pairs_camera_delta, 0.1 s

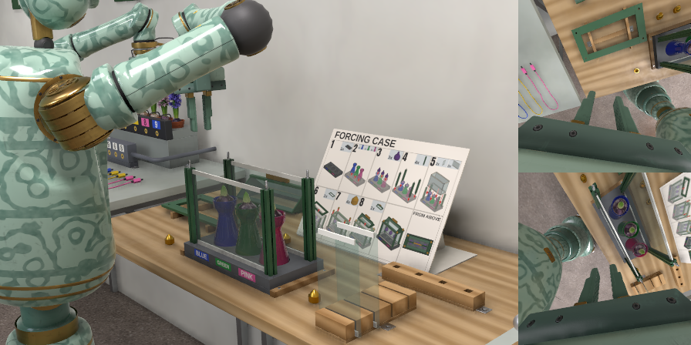R -125 -102 1436, 5 97 24, 93 -14 35, 20. L -301 -205 1836, 5 97 24, 14 23 -96, 34. Base. Camera 600, -5 -97 -24

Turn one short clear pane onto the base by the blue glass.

R: position x=+27 y=+12 z=-20 rotation rx=+0.7 ry=+13.9 rz=+3.5 grip=+3 | L: position x=+1 y=+0 z=-1 | base forward=+0 left=+0 turn_left=+0.0
